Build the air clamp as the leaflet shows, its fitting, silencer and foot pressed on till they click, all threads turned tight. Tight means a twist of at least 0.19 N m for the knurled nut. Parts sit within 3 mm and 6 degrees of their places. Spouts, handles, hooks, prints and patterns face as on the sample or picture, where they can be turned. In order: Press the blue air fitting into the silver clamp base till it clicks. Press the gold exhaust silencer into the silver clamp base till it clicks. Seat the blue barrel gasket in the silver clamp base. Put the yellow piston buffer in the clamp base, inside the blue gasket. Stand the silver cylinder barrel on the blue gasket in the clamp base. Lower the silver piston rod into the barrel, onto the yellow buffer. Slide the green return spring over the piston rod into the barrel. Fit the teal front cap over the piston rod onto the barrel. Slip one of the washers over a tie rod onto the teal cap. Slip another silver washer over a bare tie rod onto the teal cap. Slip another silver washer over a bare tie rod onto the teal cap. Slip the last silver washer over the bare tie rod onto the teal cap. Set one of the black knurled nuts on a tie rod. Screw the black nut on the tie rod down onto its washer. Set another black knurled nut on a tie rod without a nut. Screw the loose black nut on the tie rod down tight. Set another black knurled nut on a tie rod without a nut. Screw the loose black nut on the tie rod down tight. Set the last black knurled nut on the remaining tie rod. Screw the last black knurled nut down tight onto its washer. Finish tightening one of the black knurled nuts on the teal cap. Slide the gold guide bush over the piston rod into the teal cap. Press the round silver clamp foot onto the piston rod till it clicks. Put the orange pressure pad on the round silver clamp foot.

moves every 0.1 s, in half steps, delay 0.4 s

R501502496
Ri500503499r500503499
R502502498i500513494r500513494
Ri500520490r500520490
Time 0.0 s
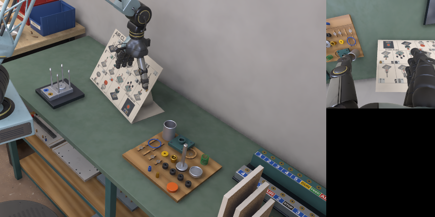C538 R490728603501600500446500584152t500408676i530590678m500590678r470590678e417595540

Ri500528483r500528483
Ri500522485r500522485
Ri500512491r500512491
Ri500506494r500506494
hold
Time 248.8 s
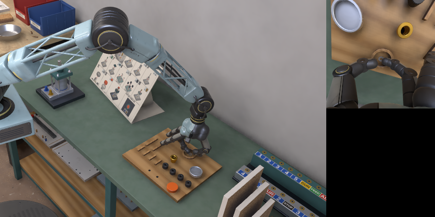C538 R558788552500600500411500546009t500481660i530623659m500514672r470625657e475646528

Rm500504502
Rt500502502
Rt500502502
Rt500502502
Rt500502502
Rt500502502
Rt500502502
Rt500502502
Rt500502502
Rt500502502
Rt500502502
Rt500502502
Rt500502502
hold
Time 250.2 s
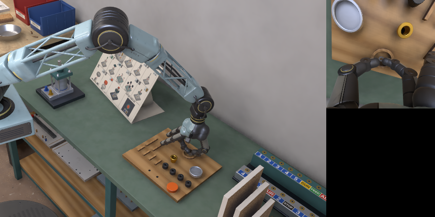C538 R558788552500600500411500546004t500486664i530623659m500514672r470625657e475646528

Rt500502502
hold
hold
Rt500502502
hold
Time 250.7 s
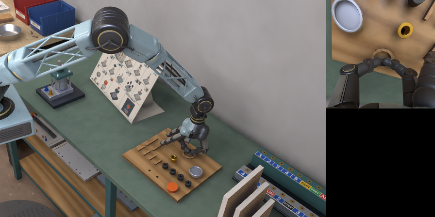C538 R558788552500600500411500546001t500489667i530623659m500514672r470625657e475646528

Rt500497502m500502501
Rt500493503m500502501
Rm500502501
Rt500493503m500503501
hold
R502510498m500503501
hold
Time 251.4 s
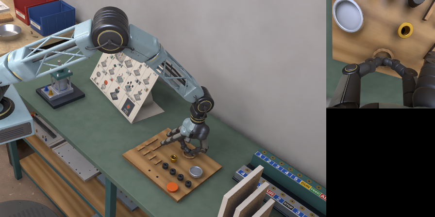C538 R558788552500600500411501546001t500491669i530623659m500515672r470625657e475646528

Rt500499502m500500501
hold
Rm500499501
hold
Rm500500501
Rm500501501
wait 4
Rm500504502
Rm500505502
Rt500499502m500506502
hold
hold
hold
Rt500510494m500494498
hold
hold
Rm500497499
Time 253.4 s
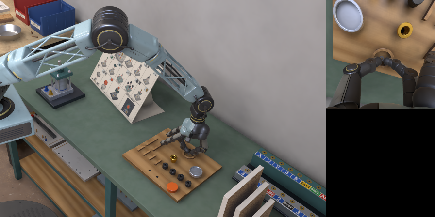C538 R558787552501600500411501546002t500492671i530623659m500517674r470625657e475646528

Rm500497499
hold
hold
hold
Rm500498500
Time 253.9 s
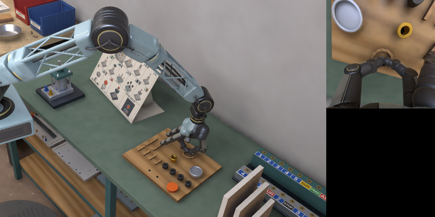C538 R558788552500600500411500546000t500496668i530623659m500516672r470625657e475646528

hold
hold
R502510498
R505510497
Rm500499500
Rm500498500
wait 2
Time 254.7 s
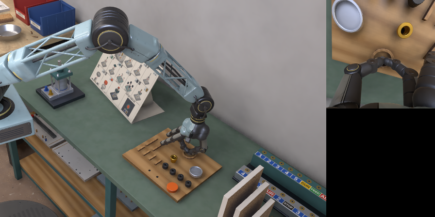C538 R558788552500600500411500546000t500496668i530623659m500517672r470625657e475646528

Rt500510495m500496501
Rt500511494m500498501
hold
Rt500511493
Rm500496499
hold
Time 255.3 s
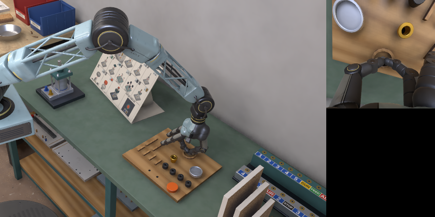C538 R558788552500600500411500546000t500498667i530623659m500518672r470625657e475646528

Rt500509494m500495499
Rt500508495m500495499
hold
hold
R500508500
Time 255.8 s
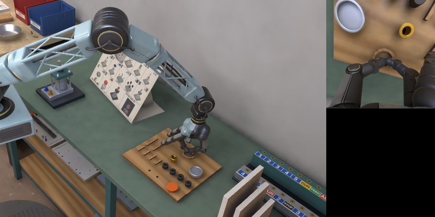C538 R558788552500600500411500546000t500501666i530623659m500520673r470625657e475646528

R500504500
R500500500t500507496m500496499
R500498500t500505496
R502496500t500505497m500494498
R504494499t500507495m500496499
R504494499t500508494
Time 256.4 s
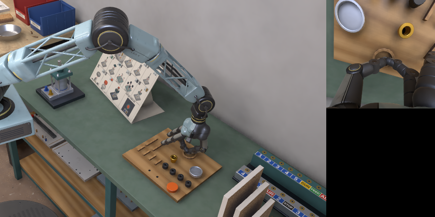C538 R558787552500600500411500546000t500503665i530623659m500522674r470625657e475646528

R504494499t500508494
hold
R502500498t500505496
hold
hold
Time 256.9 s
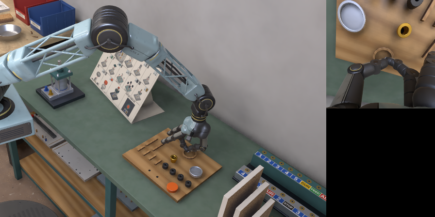C538 R558785552500600500411500546000t500508661i530623659m500523675r470625657e474645528

hold
R507502497t500480501m500501485
R509500494t500464499
R510500492
R508502491t500476499m500502496
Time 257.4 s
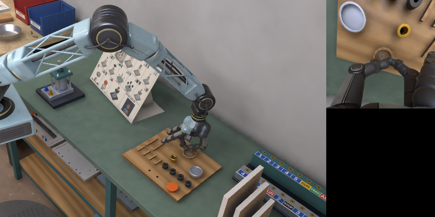C538 R558785552500600500411500546000t500510659i530623659m500525676r470625657e474644528

Rt500488500
R505502497t500494500
hold
hold
hold
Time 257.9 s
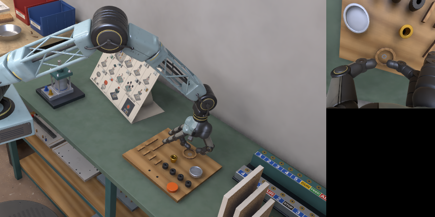C538 R560784551500600500411500546026t500476658i530623659m500525660r470625657e474645527

hold
Rt500503504m500497501
hold
Rt500504503m500497501
Rt500506501m500497501
Rt500507500m500497501
Rt500507499m500497501
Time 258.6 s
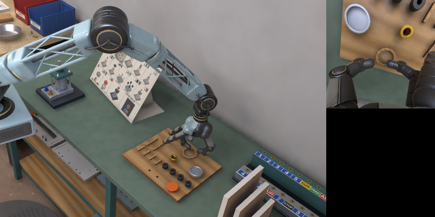C538 R560784550500600500411500546028t500473660i530623659m500524661r470625657e474645527

Rt500507499m500499501
Rt500507499m500500501
Rt500507500m500501502
Rt500507500
Rt500507500m500501502
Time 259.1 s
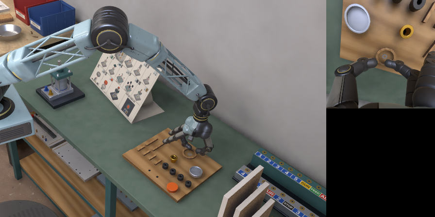C538 R560784550500600500411500546015t500481661i530623659m500520662r470625657e474645527

Rt500507499m500501502
Rt500507499m500501502
R502506498t500507499m500502502
R502510498t500507499m500502502
R502514498t500507498m500502502
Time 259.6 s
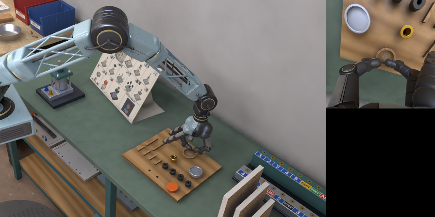C538 R560784550500600500411500546007t500491661i530623659m500521665r470625657e474645527

R502516498t500507498m500502502
R502514500t500507498m500502502
Rt500507498m500502502
Rm500502502
Rm500502502
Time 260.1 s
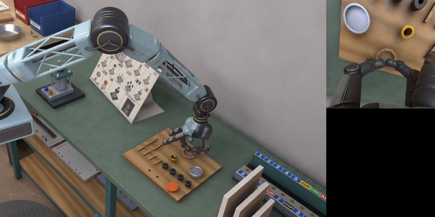C538 R560785550500600500411500546001t500500660i530623659m500524668r470625657e475646527

Rm500502501
Rt500501499m500501501
R502504498m500501501
R502506498
Rm500501501
Rm500501501
Rm500501501
Rm500501501
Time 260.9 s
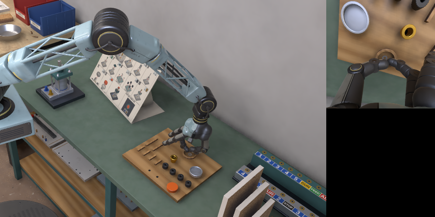C538 R560786551500600500411500546000t500508657i530623659m500528672r470625657e475646527

Rm500501501
Rt500496504m500499501
hold
Rt500496504
Rt500496503m500499501
Rm500499501
Rt500497501
Rt500498501m500499501
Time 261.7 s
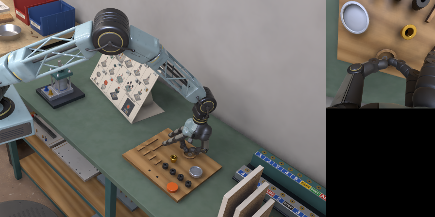C538 R560787550500600500411500546001t500506659i530623659m500530674r470625657e475647527

Rt500498501m500499500
Rt500499502m500499500
Rm500499501
Rt500500501m500499500
Rt500500501m500499500
Rt500500501m500499500
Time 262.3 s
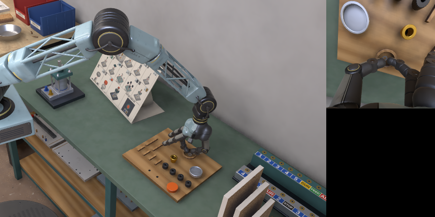C538 R560787550500600500411500546004t500501663i530623659m500528675r470625657e475647527

Rt500502500m500499500
Rm500496499
Rt500502500
hold
Rm500497499
Rt500500501m500497499
Rm500497499
Rt500499501m500497499
Rt500499501m500497499
Rt500499501m500497499
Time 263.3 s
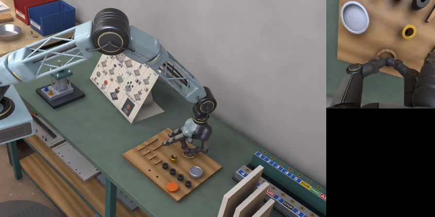C538 R560787550500600500411500546000t500502666i530623659m500523674r470625657e475647527

Rm500497499
Rt500499501m500497499
Rm500497499
Rt500499501m500497499
R502504498502500502500t500498502m500495498
R502504500503500505500
R502504500504500509500t500498502m500495498
R500504500504500509500t500498502m500495498
R500506498505500507500m500495498
Rm500495498
R502504500m500495498
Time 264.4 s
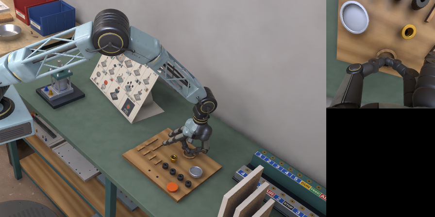C538 R560787551499600501411499546000t500500668i530623659m500520674r470625657e476647526

Rm500495498
Rm500495498
Rm500495498
R500504500498500498500
R498502502497500495500m500495498
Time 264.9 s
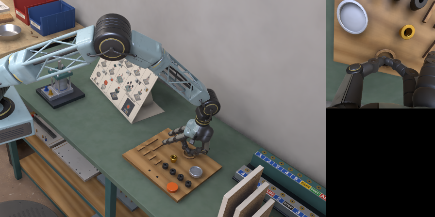C538 R559787551494600503411493546000t500498670i530623659m500518673r470625657e477650524

R497502504495500493500
R499502504496500491500
Rm500495498
R501502496498498498500
hold
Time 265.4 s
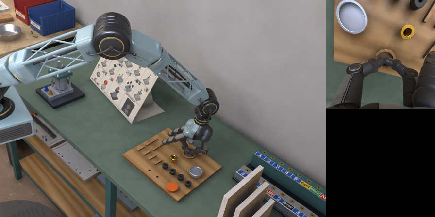C538 R559787551496600502411495546000t500498670i530623659m500518673r470625657e476648525

R502504498
hold
R502504500
R502508498
R502510498
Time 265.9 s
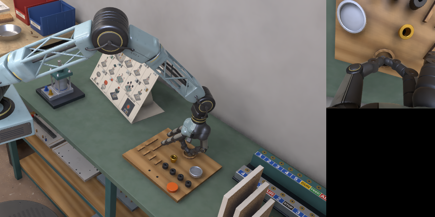C538 R558787551500600500411500545000t500498670i530623659m500518673r470625657e475646527

R502512498
hold
hold
Rm500491496
hold
hold
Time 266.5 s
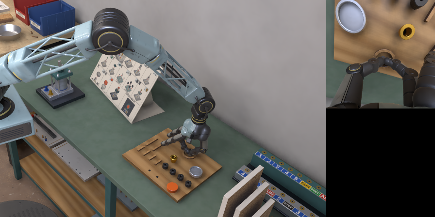C538 R558788551500600500411500545000t500498670i530623659m500518673r470625657e475646527

Rt500504498
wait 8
R502506498
R502502498
R502500498
R502498498
R502496500
R502496500
hold
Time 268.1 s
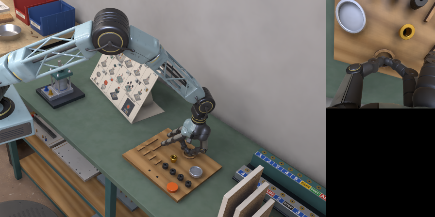C538 R558788551500600500411500545000t500498670i530623659m500517673r470625657e475646527

hold
hold
R502496498
R502488500
R494484509
R484488517
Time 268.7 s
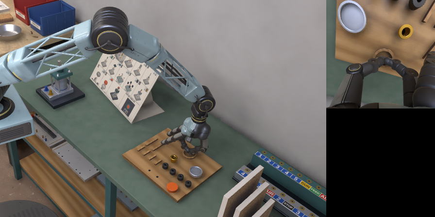C538 R558786551500600500411500545000t500498670i530623659m500517673r470625657e475645527

R474494527
R467500532
R464504535e471460553
R464504535
R466502536
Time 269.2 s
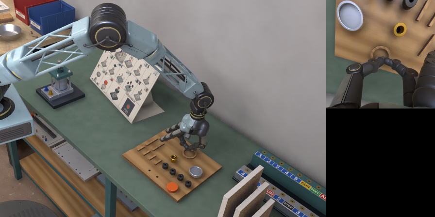C538 R556783554500600500411500545000t500498670i530623659m500517673r470625657e473643528

R466504536
R469508530
R474514525
R485522515
R495526505
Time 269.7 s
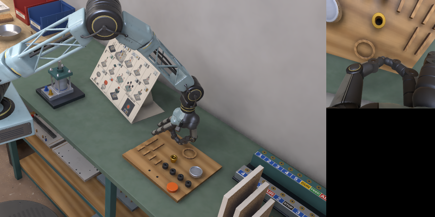C538 R547783563500600500411500545000t500498670i530623659m500517673r470625657e469637534

R500524498
R502516498
hold
hold
hold
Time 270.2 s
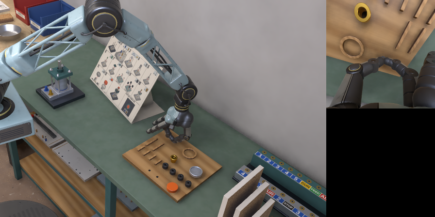C538 R542787568500600500411500545000t500498670i530623659m500517673r470625657e468636537

Rt500488503i500501498m500511502r500499501
Rt500470504i500499501m500502499r500494505
R502502500t500464505i500501499m500513501r500498502
R500502500t500482501i500499501m500491495r500493506
R498504500t500505495i500495504m500474487r500492506
R496506499t500513493i500492506m500473486
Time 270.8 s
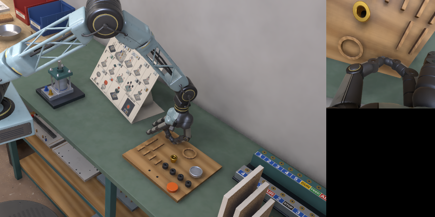C538 R542788568500600500411500545000t500497670i530622659m500518673r470625657e469637537

R496504501t500517488i500491507m500476472r500492506
R496502501t500515479i500492506m500488477r500492505
Rt500489494i500511491m500519500r500511491
Rt500486504i500510491m500506500r500510493
Rt500482510i500512490m500507509r500513490
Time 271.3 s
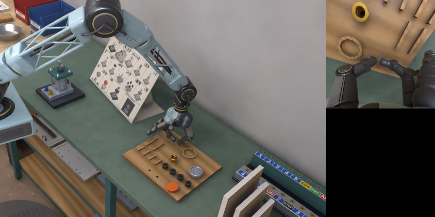C538 R541787568500600500411500545000t500480669i530616664m500503663r470615665e468637537

Rt500505499m500503505r500506495
R502502500t500508493m500507504
Rt500506492m500509501
hold
hold
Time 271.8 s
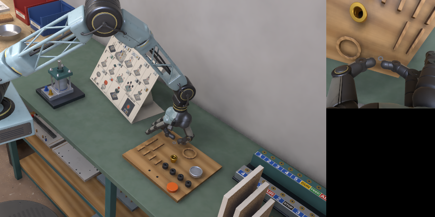C538 R540787568500600500411500545014t500473665i530621660m500510656r470621660e468636537

R502508498m500502500
R502514498
R500518498
R502516498500502500500
R502514498
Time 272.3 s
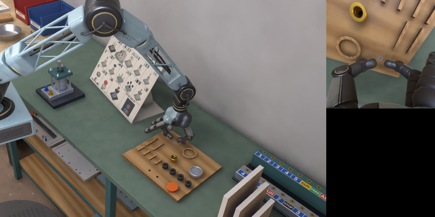C538 R540787568500600500411500545018t500478658i530625657m500520660r470625657e468636537

R502514498
R500516498
R500514498
R500510500
R500510500
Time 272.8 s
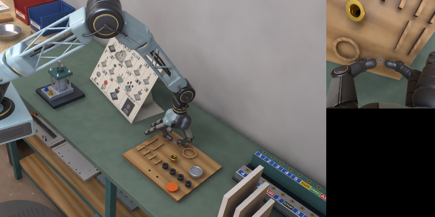C538 R540790568500600500411500546019t500477658i530625657m500520660r470625657e469638537

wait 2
Rt500504500m500497500
Rt500505500m500496500
hold
Rt500504501m500496501
Rm500496501
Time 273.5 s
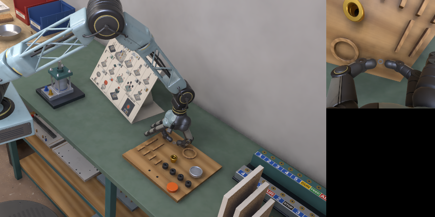C538 R540791568500600500411500546019t500478658i530625657m500520660r470625657e470639538

Rt500503501m500496501
Rt500503501m500496501
Rt500500499m500498499r500499501
Rt500502497i500496503m500493496r500495504
R500506498t500505496i500492507m500489494r500493506
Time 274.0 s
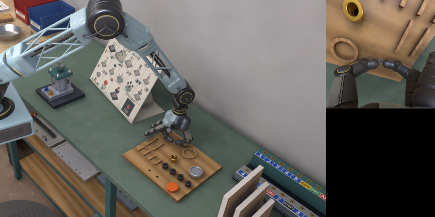C538 R540791568500600500411500546008t500483658i530625657m500514660r470625657e470639538

R500498498r500493506
R500478500t500507497i500492506r500492506
R498454502i500492506m500489494r500492506
R484436509500498500500t500508496i500492506r500492506
R462430517500496500500i500492505r500492505
R443432527500494500500r500492505
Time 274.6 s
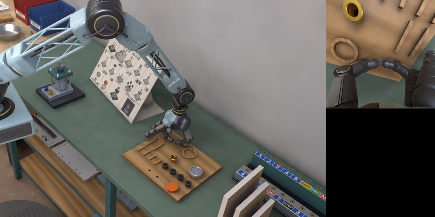C538 R540791568500600500411500546007t500483657i530618663m500514660r470618663e470638538

R426440534500494502500
R417452538500492502500i500495503r500494503
R412462541500492502500i500494503e422432549
R408468542500492502500i500494503r500495502
R403472545500492502500r500495502
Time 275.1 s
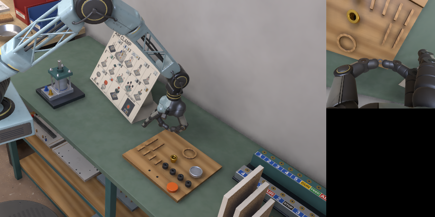C538 R531774573501600500410501543007t500483658i530606671m500514660r470606671e460626537

R401476545500490502500i500496502r500495502
R399476546500490502500
R399478546500490502500
R400478547500492502500
R399478546500490502500
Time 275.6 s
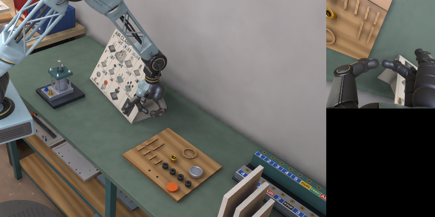C538 R507764584501600500407501537007t500483658i530599674m500514660r470598675e444611543

R399476546502490502500
R399476544502490502500
R401478545502492502500
R400478547500492502500
R400476547500490502500
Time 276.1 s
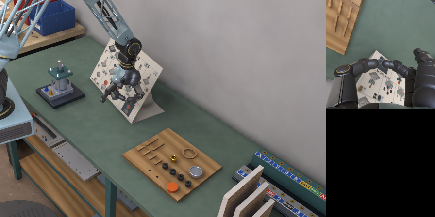C538 R481758596501600499404501528007t500483658i530597676m500514660r470595676e427601547

R400476547500490502500
R401478545502490502500
R401478545502490502500
R401476545500490502500
R401478545500492502500
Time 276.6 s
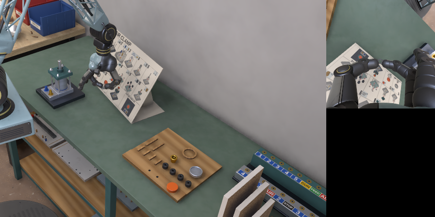C538 R455752609501600500402501520007t500483658i530597676m500514660r470595676e410593549

R403482545499492504500
R406486542501492504500
R410492543502490502500
R412504539502492502500
R417518538500492502500
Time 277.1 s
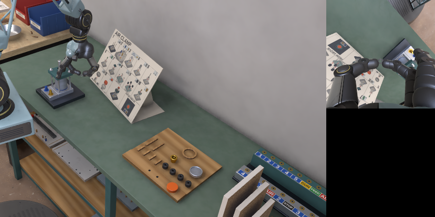C538 R429746621501600499401502513007t500483658i530597676m500514660r470595676e395589550

R435536529500494502500
R455550521502494502500
R476552509
R493540503
R502524498
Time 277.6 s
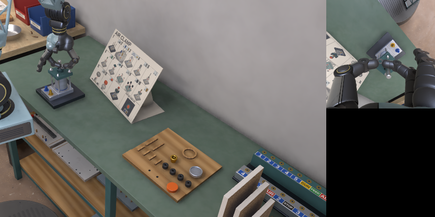C538 R405746632501600499400501505007t500483658i530597676m500514660r470595676e389588553

R503510496
hold
hold
hold
hold
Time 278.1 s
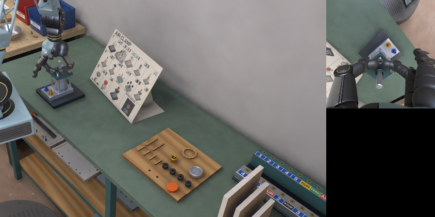C538 R401756634500600500400500504007t500483658i530597676m500514660r470595676e395591563

R505498497
hold
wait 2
R502504498
R502510500
R502512498
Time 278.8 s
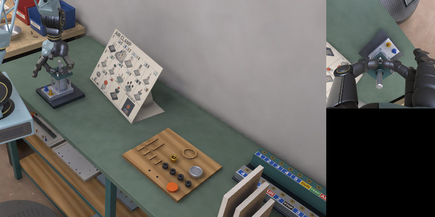C538 R401756634500600500400500504007t500483658i530597676m500514660r470595676e395591562

R502512498
R503508496
hold
hold
hold
